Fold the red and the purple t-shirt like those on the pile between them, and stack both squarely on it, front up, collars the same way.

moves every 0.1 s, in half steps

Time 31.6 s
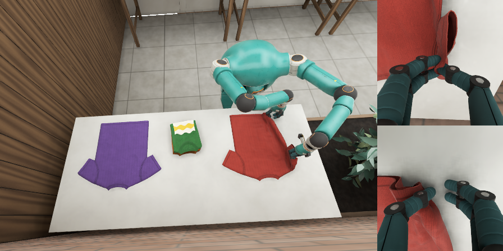C564 R630786398502600500600498504015t500484645i512516646m488515646e564702372 L643767324500600500600500504000t500503641i512493644m488493644e689703382

R503502501t500491501i500504500m500504500
R504502500t500492501m500503500
R505502502t500491501i500504500m500504500
R505502502t500492501
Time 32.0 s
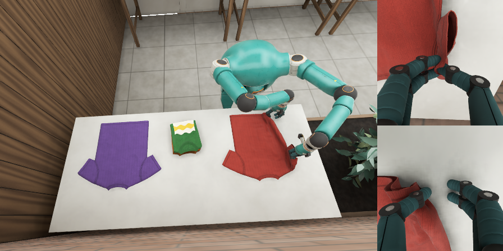C564 R631786398502600500600498504026t500477645i512520646m488519647e565702373 L643767323500600500600500504000t500503641i512493644m488493644e689703382

R504502500t500491501i500505500m500505500
R504502500i500503500
R504502500t500492500i500504500m500505500
R504502500i500503500m500503500
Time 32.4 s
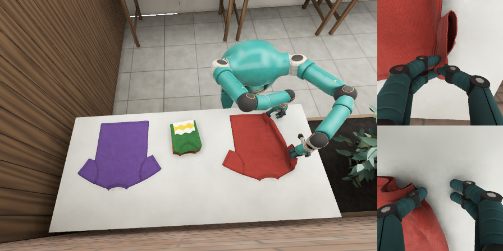C564 R632786398502600500600498504037t500470645i512524647m488524647e566703373 L643767323500600500600500504000t500503641i512493644m488493644e689703382

R507502501t500493500i500505500m500504500
R507502501t500496500
R507502501t500495500i500504500m500504500
R509502501t500497500i500503500
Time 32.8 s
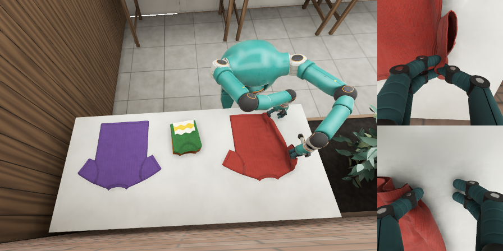C564 R634786398502600500600498504048t500464645i512528647m488528647e567703373 L642767323500600500600500504000t500503641i512493644m488493644e689703382

R507500501t500499501
R504500500t500502501
Rt500504501
Rt500505500
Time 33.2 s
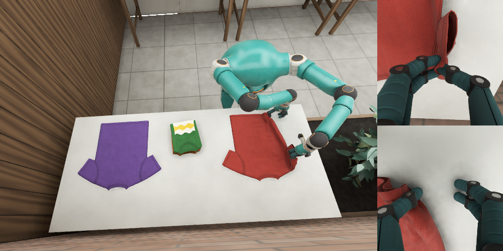C564 R634785398502600500600498504049t500464646i512530647m488530647e568703374 L642767324500600500600500504000t500503641i512493644m488493644e689703382

Rt500505500
R500498500t500506499i500499500m500499500
R498486501t500507498i500495499m500495499
R496476500501500497500t500515496i500487497m500487497e487482501
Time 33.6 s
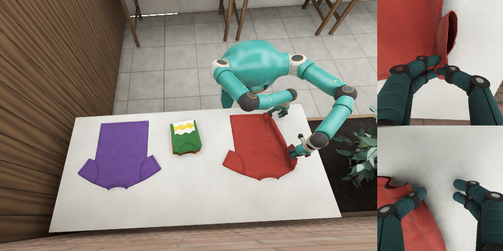C564 R634784398502600500600498504039t500471645i512527646m488527646e568702374 L643767323500600500600500504000t500503641i512493644m488493644e689703382

R496476500500500496500t500523492i500480494m500480494
R492482501t500498501i500502501m500502501
R487488501499500498500t500492504i500508503m500508503
R483494500501500497500t500490504i500508503m500509503
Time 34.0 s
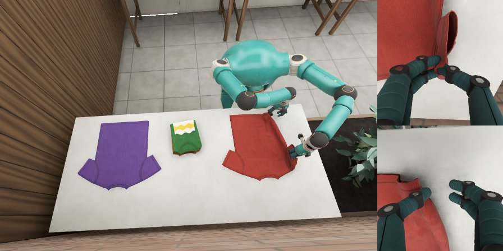C564 R632780398504600500600496504031t500476645i512524646m488523646e564699373 L643767323500600500600500504000t500503641i512493644m488493644e689703382

R480496499501500497500
R478498500501500497500t500501500i500499500m500499500
R479498502498500496500t500507498i500495499m500494499
R481502501t500502500i500499500m500499500
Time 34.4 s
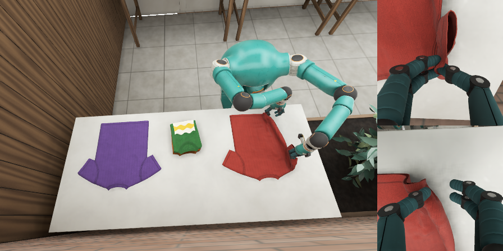C564 R628780398507600500600493504026t500478644i512522646m488522646e559699372 L643767323500600500600500504000t500503641i512493644m488493644e689703382

R485510500t500499500
R487516501t500497501
R491520499
R496522500
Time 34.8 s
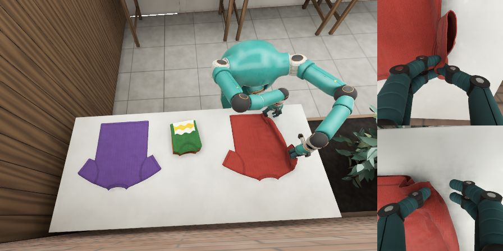C564 R625783398507600500600493504030t500476645i512523646m488523646e557700371 L643767323500600500600500504000t500503641i512493644m488493644e689703382

R498518501
R500512500e502502499
R500510500e503498501
R500510500t500499501
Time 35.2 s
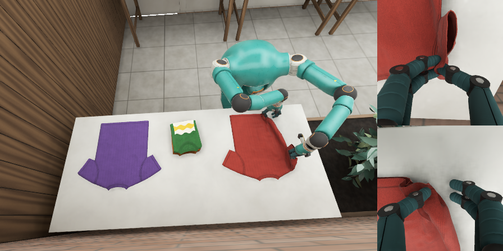C564 R625785398506600500600494504029t500477644i512523646m488523646e558700371 L642767324500600500600500504000t500503641i512493644m488493644e689703382

R500510500
Rt500498502
hold
R500510500501500497500t500497502
hold
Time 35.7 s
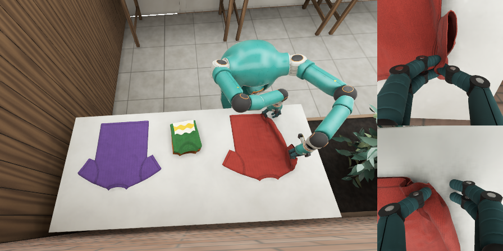C564 R625785398507600500600493504028t500477645i512523646m488523646e558700371 L642767324500600500600500504000t500503641i512493644m488493644e689703382

hold
R507510501t500496502
R512510502
R513512501
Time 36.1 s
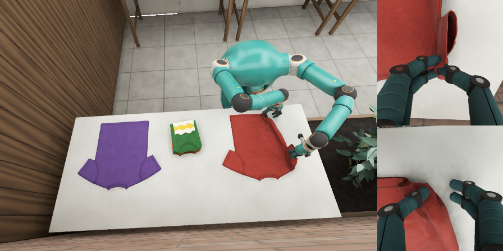C564 R626784398506600500600494504031t500475646i512523646m488523646e559700371 L642767324500600500600500504000t500503641i512493644m488493644e689703382

R516512502
R519512503
R520512503t500501501
R522512502t500502500
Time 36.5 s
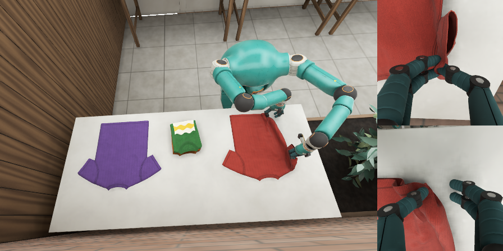C564 R629784399506600500600494504033t500472646i512523646m488523646e562701372 L642767324501600500600499504000t500503641i512493644m488493644e689703382

R525514503t500503500
R525514503t500504500
R524512501
R524512501t500504500
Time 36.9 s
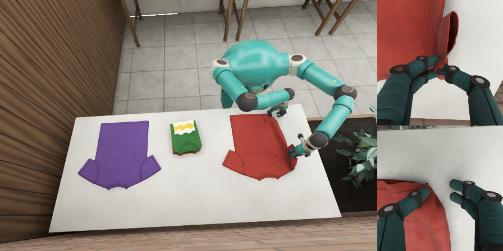C564 R634784399506600500600494504031t500475646i512523646m488523646e566702373 L642767324501600500600499504000t500503641i512493644m488493644e689703382

R522512502
R522512502
R523512504501500497500
R522512502
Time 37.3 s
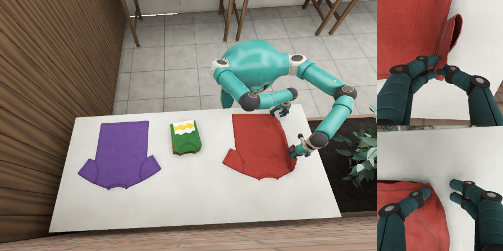C564 R638784400506600500600494504029t500476645i512523646m488523646e569703374 L642767324501600500600499504000t500503641i512493644m488493644e689703382

R522512502
R520512503t500501501
R519512503
R516512502
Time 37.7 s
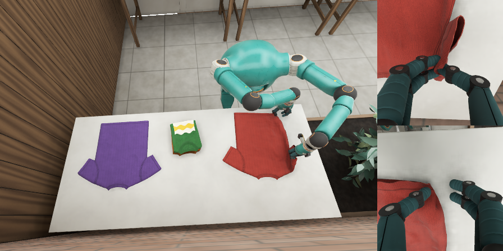C564 R642784400506600500600494504029t500477645i512523646m488523646e573704375 L642767324501600500600499504000t500503641i512493644m488493644e689703382

R513512501
R511512500
Rt500500501
R503512501
hold
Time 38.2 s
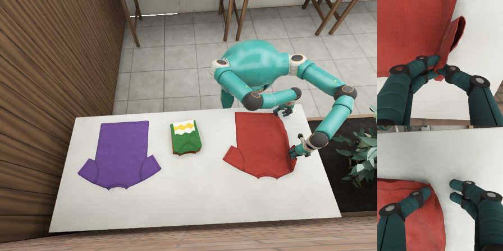C564 R643784400506600500600494504029t500477646i512523646m488523646e574705376 L642767324501600500600500504000t500503641i512493644m488493644e689703382

R502510499e500500500
R500502500e501494502
R500492500500500500500
R500480500501500502500t500499500
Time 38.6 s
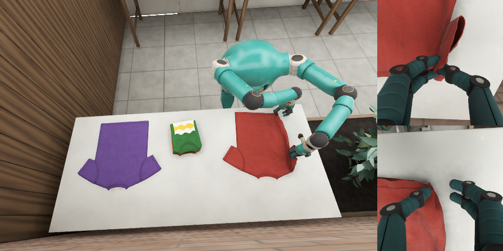C564 R643783400505600500600495504029t500477646i512523646m488523646e574703376 L643767323500600500600500504000t500503641i512493644m488493644e689703382

R498472501501500502500
R496472502501500502500
R498476501501500502500
R500486500
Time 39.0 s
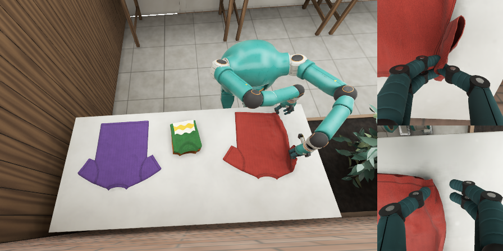C564 R643778400504600501600496504030t500476646i512523646m488523646e573701377 L643767323500600500600500504000t500503641i512493644m488493644e689703382

hold
hold
R496506495500500504500
R490512491499500509500
R487516490499500509500
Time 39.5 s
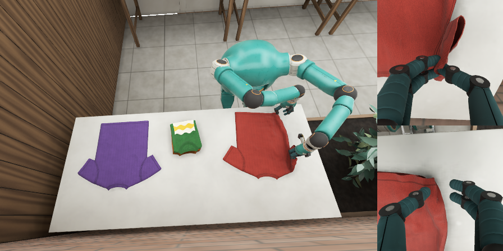C564 R642779399501600500600499504030t500476646i512523646m488523646e574701377 L643767323500600500600500504000t500503641i512493644m488493644e689703382

R490516491499500509500
R493514494499500509500
R495514498499500509500
R497514497500500506500
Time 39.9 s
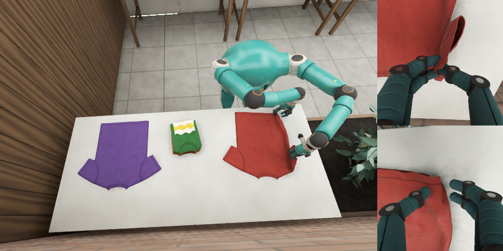C564 R640782398494600500600506504030t500476646i512523646m488523646e576703377 L643767323500600500600500504000t500503641i512493644m488493644e689703382

R499512498
R499512498499500503500
R500512500
R500510500
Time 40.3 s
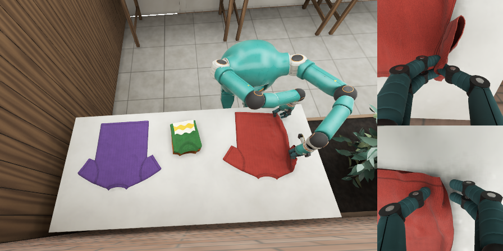C564 R640784397492600500600508504030t500476646i512523646m488523646e577704377 L643767323500600500600500504000t500503641i512493644m488493644e689703382

R500508500
R500506500
hold
hold
R497502499501500502500t500503499m500499500
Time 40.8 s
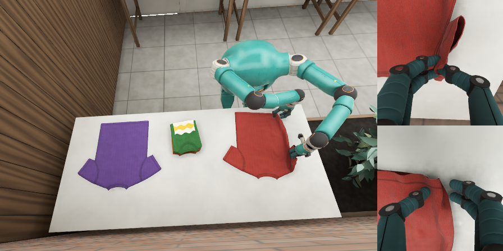C564 R640785397492600500600508504030t500476646i512522646m488523646e577705377 L643767323500600500600500504000t500503641i512493644m488493644e689703382

R496502500t500507498i500497499m500497499
R494502500t500510497i500494499m500494499
R493502499i500494499m500494499
R493500499t500509497i500492498m500492498
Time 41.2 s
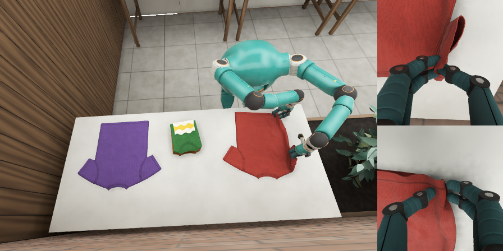C564 R638786397491600500600509504015t500486643i512517645m488517645e576705377 L643767323500600500600500504000t500503641i512493644m488493644e689703382

Rt500508497i500493498m500492498e496488502
R496500500t500507498i500493499
R496500500t500505499m500495499
R494500500t500504499i500496499
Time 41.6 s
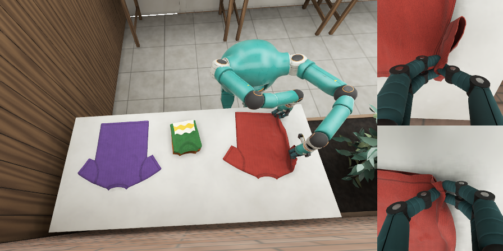C564 R637786397491600500600509504003t500492642i512511644m488511644e576703377 L643767324500600500600500504000t500503641i512493644m488493644e689703382

Rt500505499i500496499m500496499
R496500500i500496499m500496499
R494500500i500496499m500495499
R494500500t500505498i500495499
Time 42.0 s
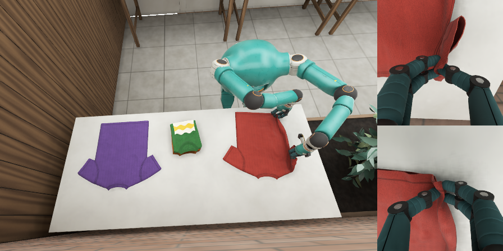C564 R636785397491600500600509504002t500492642i512511644m488511644e575703377 L643767324500600500600500504000t500503641i512493644m488493644e689703382

R496500500t500506498
Rm500495499
Ri500495498m500494498
Rt500507497i500494498
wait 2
Rm500493498
R498498501499500498500
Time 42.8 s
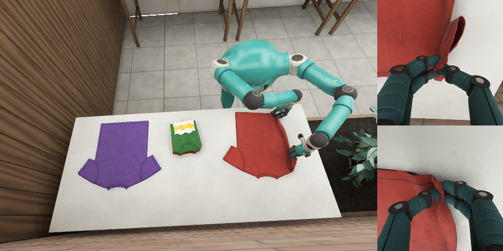C564 R636785397491600500600509504001t500492643i512510645m488511645e574703376 L643767323500600500600500504000t500503641i512493644m488493644e689703382

R496492500498500496500
R493486499500500494500
R493484499501500493500i500494498
R494482500501500491500t500508497
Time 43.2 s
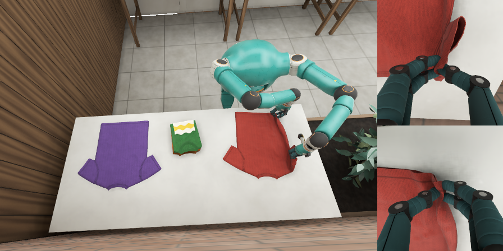C564 R634783397496600500600504504001t500492643i512510645m488510645e571701375 L642767323500600500600500504000t500503641i512493644m488493644e689703382

R492480501501500491500
R489478500501500491500
R491478499501500491500i500493498
R491478499501500491500m500492497
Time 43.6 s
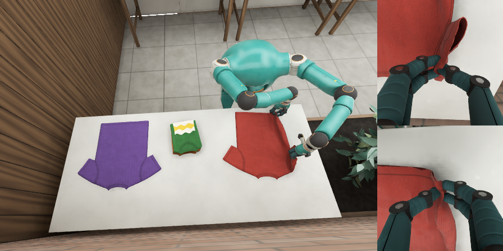C564 R633778397502600500600498504001t500492643i512510645m488511646e565699374 L643767323500600500600500504000t500503641i512493644m488493644e689703382

R492480501501500491500
R494482500500500494500t500508496
R494486500500500494500
R496490500
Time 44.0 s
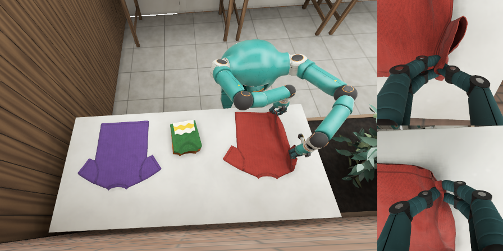C564 R631774397509600500600491504001t500492643i512510646m488511646e560697373 L643767323500600500600500504000t500503641i512493644m488493644e689703382

hold
hold
hold
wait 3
R493502499500500489500
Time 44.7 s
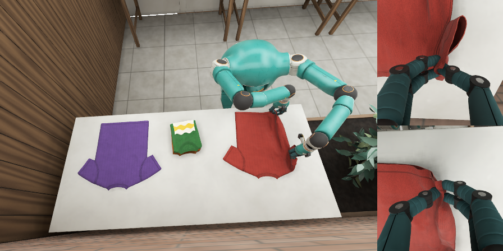C564 R631774398509600500599491504001t500492643i512510646m488511646e559697373 L643767323500600500600500504000t500503641i512493644m488493644e689703382

R487502499501500480500
R484502498502500478500e446502489
R484504498502500478500
R486506497500500478500
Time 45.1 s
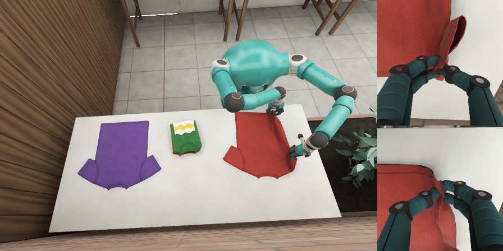C564 R628775397526597501597474504001t500492643i512510646m488511646e548698370 L643767323500600500600500504000t500503641i512493644m488493644e689703382

R486506497500500478500
R487506499500500478500
R487506499501500480500
R487508499500500485500
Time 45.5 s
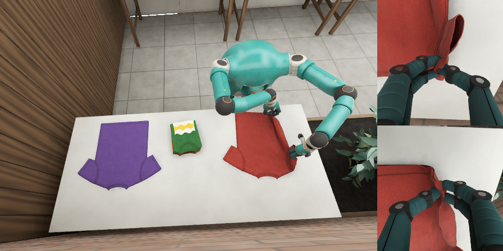C564 R625776397540592501592460503001t500493643i512510646m488511646e538702369 L642767323500600500600500504000t500503641i512493644m488493644e689703382

R487508499500500489500
R489508500501500493500
R489510500501500493500t500508497
R488512498500500494500
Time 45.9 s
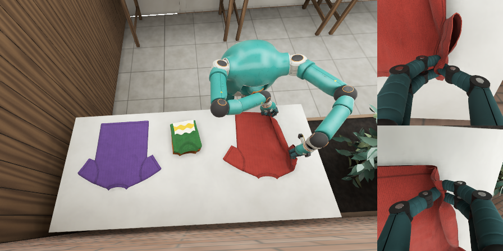C564 R623778397546589502589454503001t500493643i512510646m488511646e532705368 L643767323500600500600500504000t500503641i512493644m488493644e689703382

R488512498500500494500
R490512497500500494500i500492497
R491512499500500494500t500508496
R494508500500500496500
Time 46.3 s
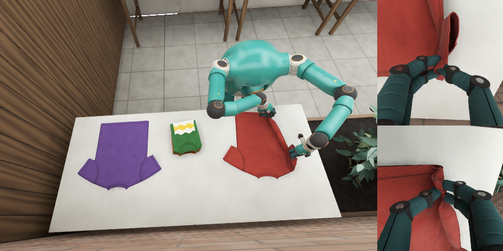C564 R621781397550587502587450503000t500493643i512510646m488511646e527709368 L643767323500600500600500504000t500503641i512493644m488493644e689703382

hold
Rm500491497
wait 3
Rt500505498i500494498m500493498
Rt500498500i500500499m500499499
Rt500493502i500503501m500503500
Rt500493502i500504501
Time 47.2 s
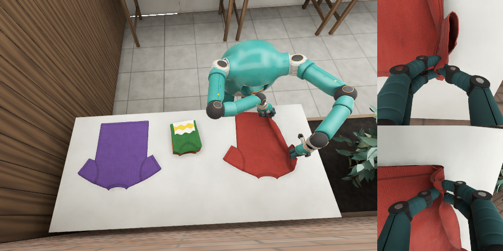C564 R621781397550587502586450503004t500490644i512511646m488511646e526710368 L643767323500600500600500504000t500503641i512493644m488493644e689703382

Rt500494502m500503501
Rt500495500i500505500m500504500
hold
R499498498t500498500
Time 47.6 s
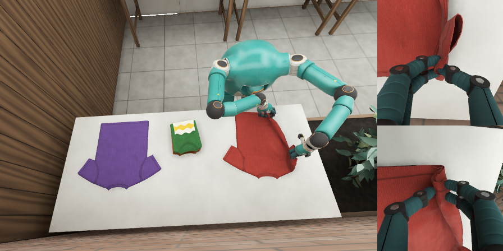C564 R621781397550587502586450503015t500483645i512516646m488515646e526710368 L643767323500600500600500504000t500503641i512493644m488493644e689703382

Ri500501500
Rt500497500i500503500m500504500
hold
hold
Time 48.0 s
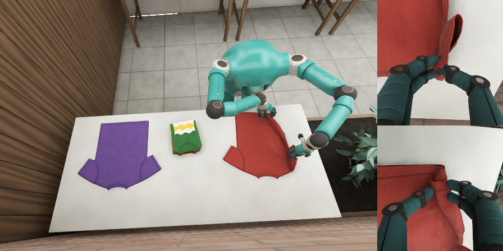C564 R621780397550587502586450503021t500480645i512518646m488519646e526710368 L643767323500600500600500504000t500503641i512493644m488493644e689703382

hold
Rt500497500i500503500m500503500
Rt500497500i500503500
hold
hold
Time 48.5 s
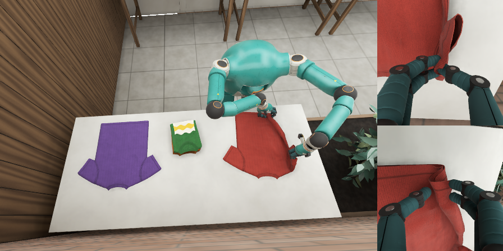C564 R621780397550587502586450503028t500477645i512522647m488522646e526710368 L643767323500600500600500504000t500503641i512493644m488493644e689703382

Rt500497500i500503500m500503500
Rt500497500i500503500
hold
hold
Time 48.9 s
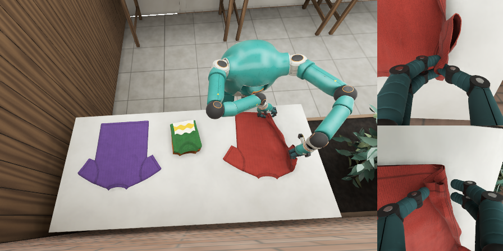C564 R621780397550587502586450503033t500474645i512525647m488525646e526710368 L643767323500600500600500504000t500503641i512493644m488493644e689703382

Rt500496500i500504500m500504500
hold
R500498500
Rt500499500i500501500m500501500
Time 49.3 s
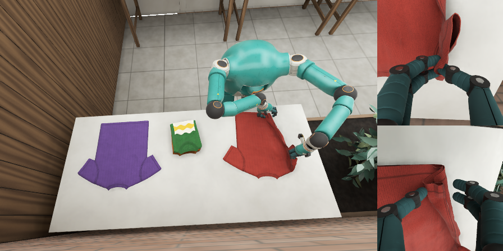C564 R621780397550587502586450503040t500471645i512528647m488528646e526709368 L643767323500600500600500504000t500503641i512493644m488493644e689703382

Rt500497500i500503500m500503500
hold
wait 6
R503490501499500509500t500502500i500498500m500498500
R503482501499500518500t500506499i500495499m500496499
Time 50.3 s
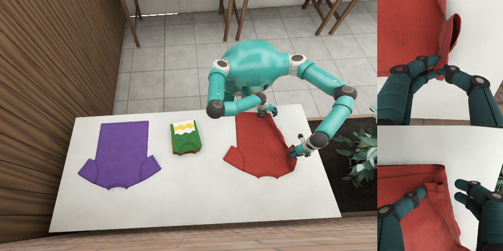C564 R621779397548588502588452503045t500468645i512531647m488531646e527708368 L642767323500600500600500504000t500503641i512493644m488493644e689703382

R504482500500500522500t500502500i500498500m500499500
R504486498500500522500t500505499i500495499m500496499
R506494498500500522500t500501500i500499500m500500501e543468506
R509500496500500522500t500505499i500496499m500496499
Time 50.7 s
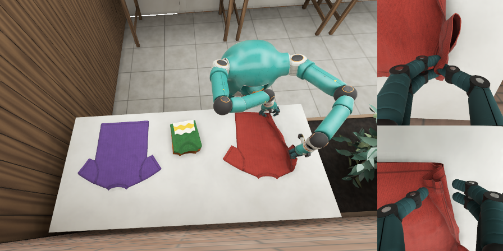C564 R621777396533594501594467503037t500473645i512526646m488527646e536700369 L642767323501600500600499504000t500503641i512493644m488493644e689703382

R513502495498500522500t500499501i500501501m500501501
R517504495499500524500t500503500i500497500m500497500
R516506498499500524500t500501501i500498501m500498501
R513506499500500522500t500502500i500498500m500498500
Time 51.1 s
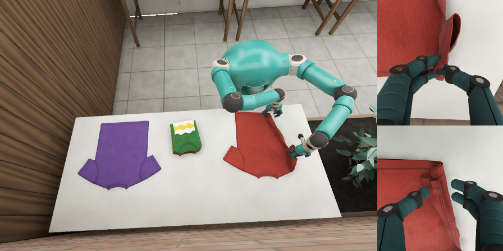C564 R624778395516599501599484504033t500475645i512524646m488526646e549698370 L643767323500600500600500504000t500503641i512493644m488493644e689703382

R506508500499500513500t500507498i500494499m500494499
R502512499t500502500i500498500m500498500
R499514498t500506499i500495499m500495499
R500516500501500502500t500497501i500502500m500501500
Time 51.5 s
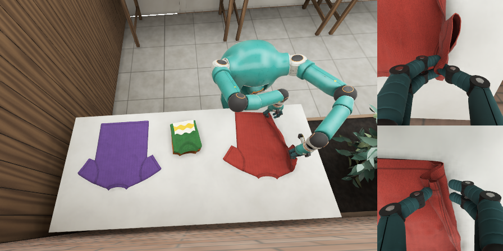C564 R625780395510599500599490504025t500479645i512521646m488522646e553699371 L642767323500600500600500504000t500503641i512493644m488493644e689703382

R500518500
R500520500i500503501m500502501
hold
R500504500
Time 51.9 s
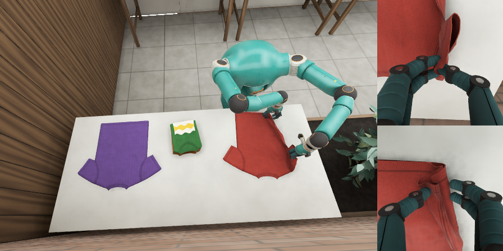C564 R625783395509600501600491504029t500477645i512523647m488523647e554701370 L643767323500600500600500504000t500503641i512493644m488493644e689703382

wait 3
R498500501t500501500i500498500m500498500
R496500500t500505499i500495499m500495499
R496500500t500500501i500499500m500499500
R496500500t500505499i500496499m500496499
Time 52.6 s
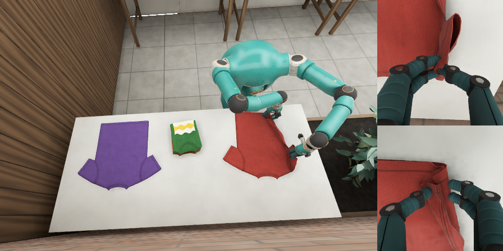C564 R624783395509600501600491504025t500479645i512520646m488520646e554701370 L643767323500600500600500504000t500503641i512493644m488493644e689703382

R496500500t500509497i500492498m500492498
R494500500t500513495i500490497m500490497
R494500500i500491498m500491498
R495500498t500507498m500494498
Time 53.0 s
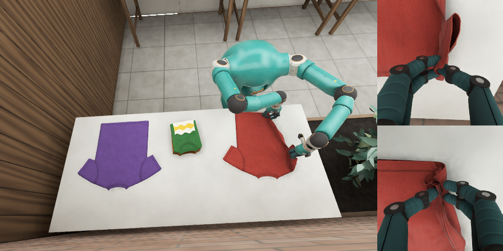C564 R623783395509600501600491504005t500490641i512512644m488512644e552701370 L643767323500600500600500504000t500503641i512493644m488493644e689703382

R495500498i500496499m500495499
R496500500t500503500i500496499
R496500500t500504499i500496499m500496499
R496500500t500504499i500496499
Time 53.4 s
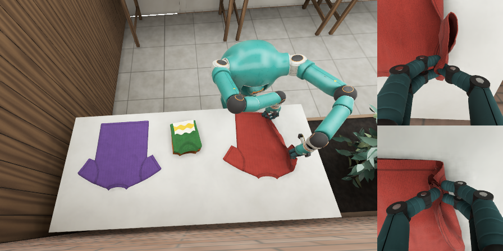C564 R622783395509600501600491504000t500492641i512509644m488509644e551701370 L643767323500600500600500504000t500503641i512493644m488493644e689703382

R494500500i500495499m500496499
R494500500t500504499
Rt500505499m500495499
Ri500495498
